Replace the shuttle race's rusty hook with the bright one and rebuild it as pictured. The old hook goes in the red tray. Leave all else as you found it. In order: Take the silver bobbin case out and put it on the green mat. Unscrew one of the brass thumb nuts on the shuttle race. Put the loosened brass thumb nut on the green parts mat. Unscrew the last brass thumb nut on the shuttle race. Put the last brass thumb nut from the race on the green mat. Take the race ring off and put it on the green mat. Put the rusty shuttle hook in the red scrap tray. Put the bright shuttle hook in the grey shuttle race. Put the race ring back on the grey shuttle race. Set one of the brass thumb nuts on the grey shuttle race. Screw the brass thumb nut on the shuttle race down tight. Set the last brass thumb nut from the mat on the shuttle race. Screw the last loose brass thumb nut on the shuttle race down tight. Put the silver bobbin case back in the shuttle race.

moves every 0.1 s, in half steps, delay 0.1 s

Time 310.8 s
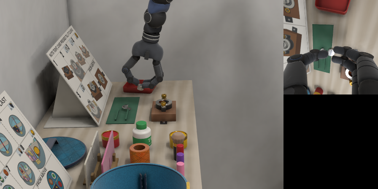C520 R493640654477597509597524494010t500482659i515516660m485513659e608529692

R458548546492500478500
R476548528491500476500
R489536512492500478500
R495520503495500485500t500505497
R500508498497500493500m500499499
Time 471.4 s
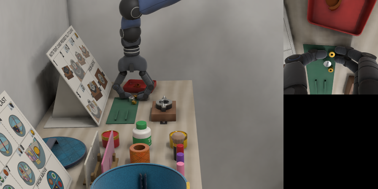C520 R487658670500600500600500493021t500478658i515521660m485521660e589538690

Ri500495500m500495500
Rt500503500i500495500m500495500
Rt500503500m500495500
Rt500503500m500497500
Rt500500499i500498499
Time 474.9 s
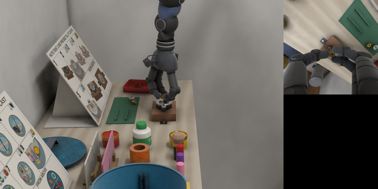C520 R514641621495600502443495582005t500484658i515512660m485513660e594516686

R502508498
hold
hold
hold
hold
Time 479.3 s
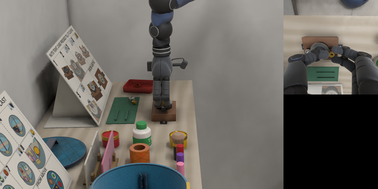C520 R514646621500600500479500402005t500484658i515512660m485512659e592537692

R503496496502590500500
R501498496500592500500e501514504
R501498496500594500500
R501496494500594500500
R501498496500594500500e497492495
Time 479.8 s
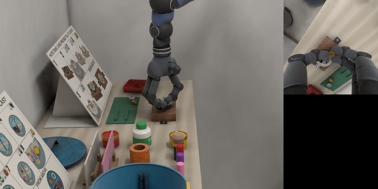C520 R514646621500600500412500452005t500484658i515512660m485512659e592537691

R501498496502594500500e497478493
R499496496502594500500
R499498496500572500500t500502499m500499500e500508502
R500498498500534500500t500500499i500500499m500500499e500492498
R500496498500506500500t500499500i500502500m500502500e501482496
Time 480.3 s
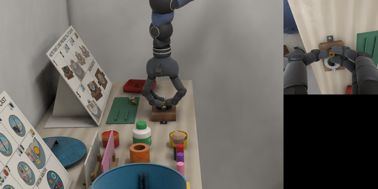C520 R514646621500600500405500532005t500484658i515512660m485512659e591535691

R501496496500496500500t500497500i500503500m500503500e501482496
R500496498500474500500t500497500i500504500m500504500e501484496
R500498500500438500500i500503500m500503500
R502496500500412500500i500504500e502488498
R502496500500404500500m500502501
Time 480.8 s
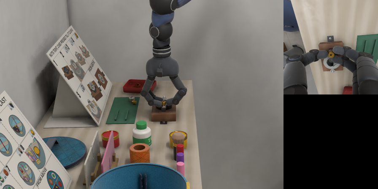C520 R514646621500600500401500513012t500481658i515515660m485515659e591530689

R502496500500404500500t500500501e502486498
R500498500500406500500m500502501
R500496500500406500500e499490496
R500496498500404500500
R500496498500404500500e497488493
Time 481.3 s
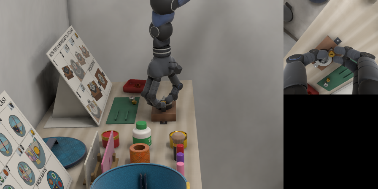C520 R514646621500600500427500431015t500480659i515518660m485518660e591526688

R500498498500406500500e499484494
R498496498500408500500e500498500
R500498498500410500500
R500498500500410500500
R500496498500408500500e501486496
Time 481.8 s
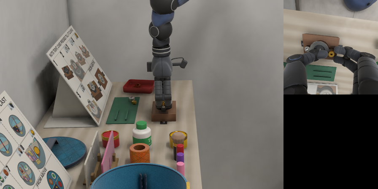C520 R513646621500600500507500400015t500480659i515518660m485518660e591524687

R499496496500406500500
R499496496500404500500e496486491
R500498498500404500500
R501496496500404500500e499484494
R503498496500406500500
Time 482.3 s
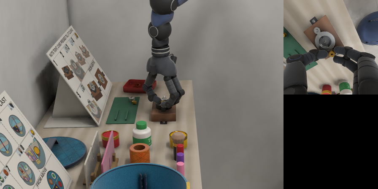C520 R513646621500600500581500442015t500480659i515518660m485518660e591519685

R501496496500406500500e498482491
R501496496500404500500
R501496496500402500500e498484491
R503498496500402500500e498482489
R503496496498402500500
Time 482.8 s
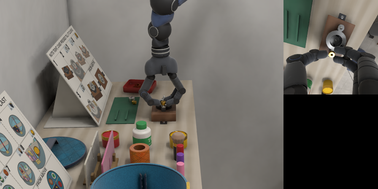C520 R513647621500600500596500528015t500480659i515518660m485518660e590514682

R503496496498400500500e498480489
R503496496500400500500
R503496496500400502500
R505498497500400500500e499482487
R504498499500400500500
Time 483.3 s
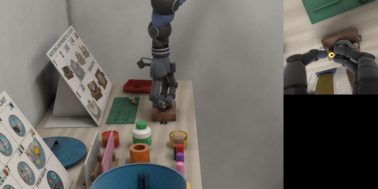C520 R513646620500600500535500594015t500480659i515518660m485518660e589508678

R502496498500400500500t500503500i500498500m500498500e497476483
R503496496500400500500t500506500i500496500m500495500
R504496499500402500500t500502500i500496500
R504496501500428500500t500499499i500496500m500495500e498486489
R502496500500466500500i500496500m500495500
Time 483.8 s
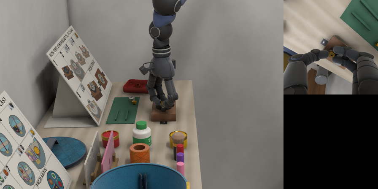C520 R514646620500600500445500584009t500483659i515515660m485514660e589501674

Ri500496500m500495500
Ri500500501m500495500
Rt500502499i500500499m500500499
R501498496500526500500t500505498i500498498m500499498e500526518
R501498496500564500500i500497498
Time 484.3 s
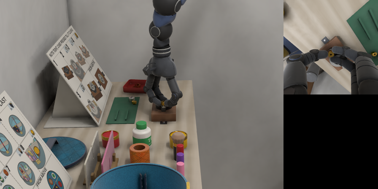C520 R514646620500600500433500574007t500481658i515512660m485510660e589499673

R500498498500590500500t500502500i500499500
R498496498500596500500t500502499i500499500
R499498496500596500500t500503499m500497499e499528514
R498498498502596500500t500504498i500498499
R498496498502596500500t500504498i500497498m500496498
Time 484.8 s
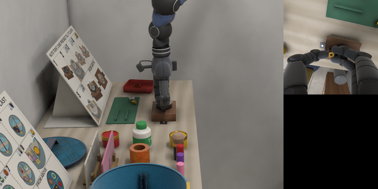C520 R513646620500600499503501600005t500483658i515511659m485511659e590507678

R500498498500596500500t500504498e501526515
R500498500500596500500
R500496500500596500500t500505498i500496499m500494498
R500496500502596500500e499526512
R500498500502596500500
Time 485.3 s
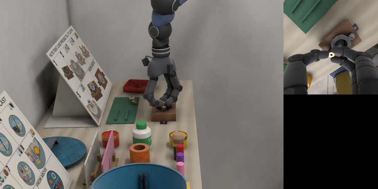C520 R513646620500600499580500560004t500484658i515511659m485510660e590514682

R500498500500596500500e500522510
R500498500500596500500
R500498500500596500500
R502498500500596500500e502524511
R502498500500596500500
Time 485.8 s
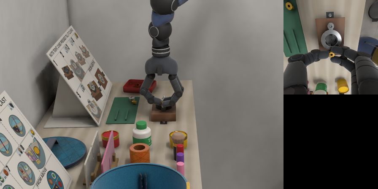C520 R513646621500600500597500474003t500484658i515511659m485510660e591519685

R502498498502596500500
R502498498500596500500e499520506
R502498498500596500500
R502498498500596500500
R502498498500596498500e497522505
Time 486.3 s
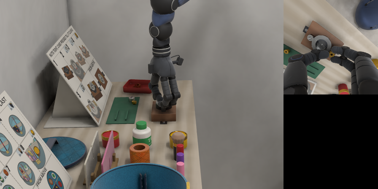C520 R513646621499600500539500408003t500484658i515511659m485510660e592524687

R502498498500596498500t500505498m500494497
R503498496502596500500e501514506
R503498496502596500500
R503498496500596500500
R503498496500596500500e501518506
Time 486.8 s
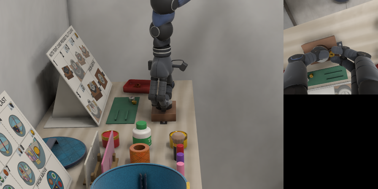C520 R514646621500600500452500412003t500484658i515510659m485510660e592528689

R503498496500596500500
R501498496500596500500e499516504
R501498496500598500500
R501498496500596500500
R501498496500596500500e498514502
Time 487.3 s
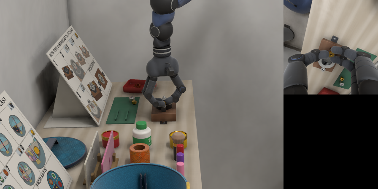C520 R514646621500600500401500483003t500484658i515510659m485510660e592532690

R501498496500578500500t500503498i500498499m500497498
Rt500501500i500499500m500499500e498496498
Rt500499500i500501500m500501500e497484493
R500496498502496500500t500497500i500503500m500503500e496480491
R502498498500478500500t500496500i500504500m500504500e499482494
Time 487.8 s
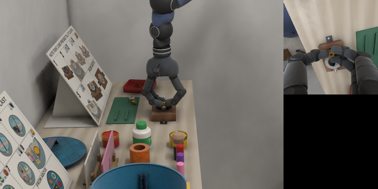C520 R514646621500600500406500535005t500483659i515511660m485510660e591532690

R502498498500442500500t500496500i500505500m500504500
R502496500500414500500t500498500m500504500e501488496
R502496500500404500500t500501500i500503500m500504500
R502496500500404500500i500502500e501488496
R500496498500404500500m500502500
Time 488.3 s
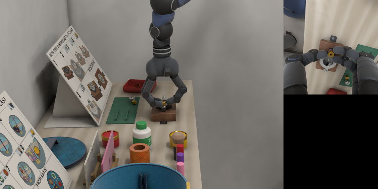C520 R514647621500600500402500480014t500479658i515516659m485516660e592527689

R500496498500404500500e499486496
R500498500500406500500i500501501
R500496500500410500500
R500498498500412500500
R500496498500410500500
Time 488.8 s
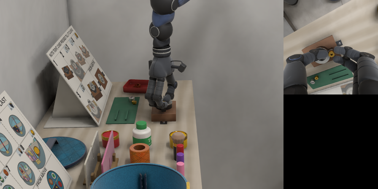C520 R514647621500600500454500411015t500480659i515518660m485518660e591524687

R498496498500406500500
R498496498500404500500
R500498498500404500500e499486494
R500498498500406500500
R499496496500406500500e498484491
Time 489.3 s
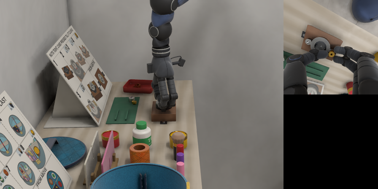C520 R513647621500600500539500408015t500480659i515518660m485518660e591521686

R501496496500404500500
R501496496500404500500e498482491
R500496498500406500500
R501496496500406500500e498482491
R501498496500404500500
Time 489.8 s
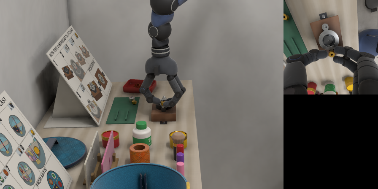C520 R513646621500600500596500472015t500480659i515518660m485518660e590515683

R501496496500402502500e498482489
R503496496500402500500
R505496497500402500500e498482489
R503498496498400500500
R503496496498400500500e497480487
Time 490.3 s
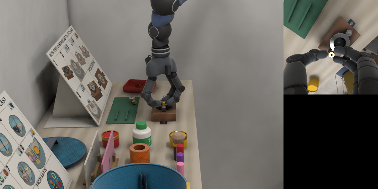C520 R513647621500600500581500559015t500480659i515518660m485518660e590509679

R505498497500400500500
R503496496500400502500
R503496496500400500500e497480485
R502496498500400500500t500502500i500498500m500498500
R504496499500400500500t500505500i500495500m500495500e496476481
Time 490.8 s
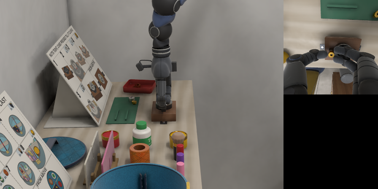C520 R513647620500600500500500600015t500480659i515518660m485518660e589503675

R504496499500402500500t500505500i500495500
R502496498500424500500t500499500i500495500m500495500
R502498500500462500500i500495500m500495500
Ri500494500m500499500
Rt500503499i500499499m500500499
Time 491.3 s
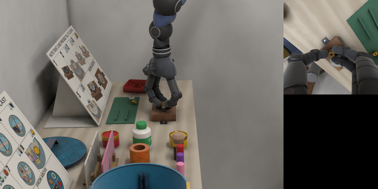C520 R514646620500600500433500575008t500482659i515512661m485512660e588498671

Rt500505498i500498498m500498498
R501498496500522500500t500507497i500497497m500496498e502530521
R501498496500560500500t500504498i500498498m500498499e507564546
R500496498500588500500t500504498i500497498m500498499
R500496498500596500500m500497499
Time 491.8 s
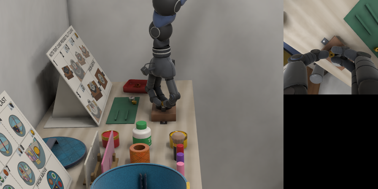C520 R514647620500600500450500586004t500484658i515511660m485511659e589504676

R498496498502596500500t500505497m500497498
R498496498502596500500e499526514
R500496498500596500500t500506497i500496498m500496498
R500496498500596500500
R500496500500596500500e500524510
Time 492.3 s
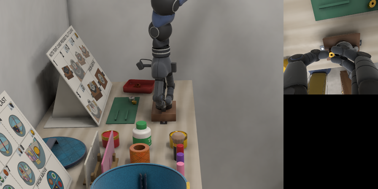C520 R513647620500600500537500593004t500484658i515510659m485511659e590512681

R500496500502596500500
R500496500502596500500
R500496500500596500500e500524510
R500496500500596500500
R500496500500596500500
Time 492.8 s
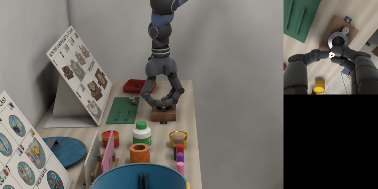C520 R513647621500600500596500529003t500485658i515510659m485511659e590518684

R502496498500596500500e502522511
R502498498502596500500
R502496498502596500500e499518506
R502496498500596500500
R502496498500596500500
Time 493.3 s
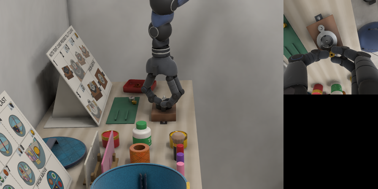C520 R513647621500600500582500443003t500485658i515510659m485511659e591522686

R502496498500596500500m500495498e499522506
R502496498500596500500
R503496496502596500500e497516504
R503496496502596500500
R501496496500596500500e499516504
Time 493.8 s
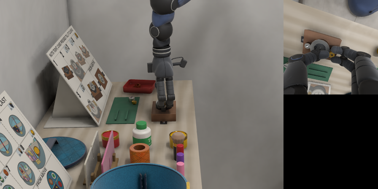C520 R514647621500600500506500400003t500485658i515510660m485511659e592527689

R502498498500596500500
R503496496500596500500e499518504
R501496496500596500500
R501496496500596500500e499516504
R501496496500596500500
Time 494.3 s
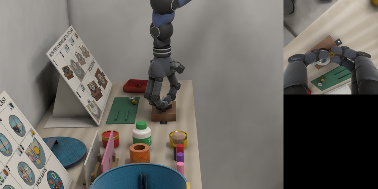C520 R514647621500600500425500433003t500484658i515510659m485510659e592531690

R501496496500596500500
R501498496500598500500e499516504
R501498496500596500500
R501496496500580500500t500504498i500498499m500497498e498506500
R500496498500542500500t500501500i500499500m500499500
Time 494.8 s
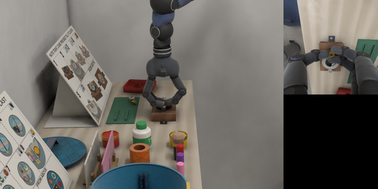C520 R514647621500600500402500517003t500484658i515510659m485510659e592535691

R500496498t500499500i500501500m500501500e497488495
R500498498500496500500t500497500i500503500m500503500e499478494
R502498498500480500500t500496500i500504500m500504500e498476491
R502496498500446500500t500496500i500505500m500504500
R502496500500416500500m500504500
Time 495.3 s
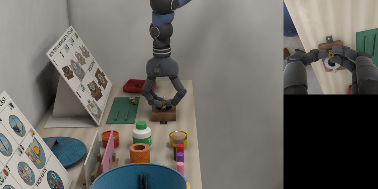C520 R514647620500600500404500530009t500481659i515512660m485513660e591531690

R502496500500406500500t500500499m500502500e501486496
R502496500500404500500t500501500i500503500m500502500
R500496498500404500500m500502500
R500498500500404500500t500501500e499488496
R500498500500404500500t500501500
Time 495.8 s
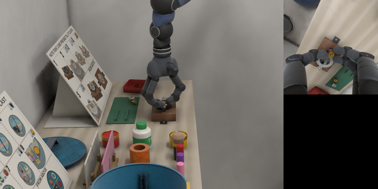C520 R514647621500600500414500448015t500479659i515517660m485517660e592528689

R500496498500406500500e499486494
R500498498500406500500
R498496498500408500500
R500496500500410500500
R500496498500410500500
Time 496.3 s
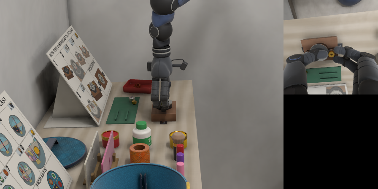C520 R513647621500600500486500401015t500480659i515518660m485518660e591523687

R500496498500408500500
R498498498500406500500
R498498498500404502500e497486493
R501496496500404502500
R501494494500404500500
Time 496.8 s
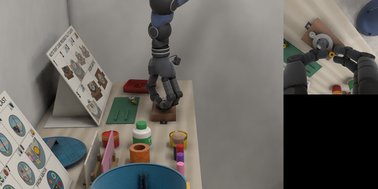C520 R513647621500600500567500426015t500480658i515518660m485518660e591521686

R501498496500406500500e494486489
R501498496500406500500
R503496496500404500500
R501496496500404500500e498480489
R501496496500402500500
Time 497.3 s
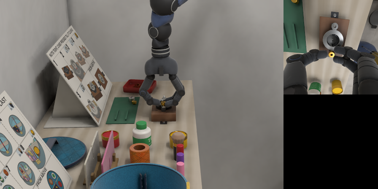C520 R513647621500600500600500506015t500480658i515518660m485518660e590516683

R503496496500400500500
R503496496498400500500e500482492
R503496496498400500500
R503496496500400502500e499478487
R505498497500402502500
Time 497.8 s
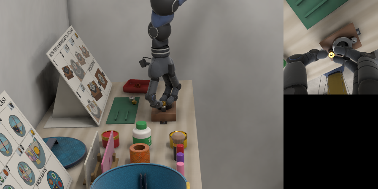C520 R513647620501600500555500584015t500480658i515518660m485518660e589509679

R505496497500402500500
R504496499500400500500t500501500e497480485
R502496498500400500500t500505500i500496500m500496500
R504498499500400500500e495478483
R502496498500420500500t500504500i500496500m500496500
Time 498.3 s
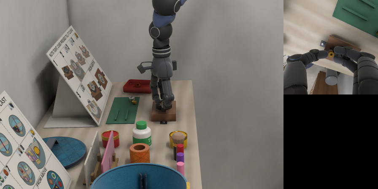C520 R514647620500600500465500594013t500482659i515517660m485517660e589502675

R502496500500458500500t500498500i500495501m500496501
Rm500496500
Ri500495500m500501500
R502498498t500502499i500499499m500500499
R503498496500518500500t500505498i500499498m500498499e501522515
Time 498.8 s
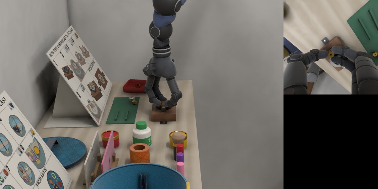C520 R514647620500600500433500575008t500481659i515511661m485512660e589500673

R501498496500556500500i500499498
R500498498500586500500
R500496498500596500500i500498499
R500496498502596500500t500504498i500497499m500497499
R498498498502596500500e499524514
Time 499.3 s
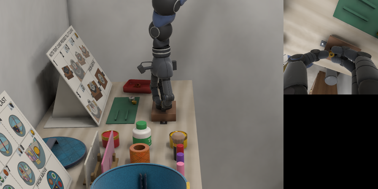C520 R514647620500600500482500598005t500484658i515511659m485512660e590506677

R498498498500596500500t500505497m500496498
R500496498500596500500
R500496500500596500500t500506497i500496498m500495498e500522510
R500498500502596500500
R500496498502596500500
